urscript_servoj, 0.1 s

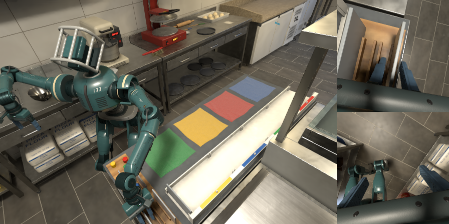R joints -6 111 22 129 -65 88 -137, 312 -323 184, 0 0 -100, 0 -100 0, 110. L joints 99 42 -116 57 -98 67 69, 640 448 55, 27 32 -91, 76 -65 0, 30. Torso joints 352. Base. Camera 891 655 876, -73 -19 -65, -18 98 -9
servoj([-0.1100, 1.9366, 0.3823, 2.2449, -1.1258, 1.5395, -2.3830]) # right
rq_move(0) # right
servoj([1.7194, 0.7296, -2.0178, 0.9933, -1.7018, 1.1623, 1.2070]) # left
rq_move(185) # left
set_torso([0.352])
set_base([0.000, 0.000, 0.0000])

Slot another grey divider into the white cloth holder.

rq_move(254) # left
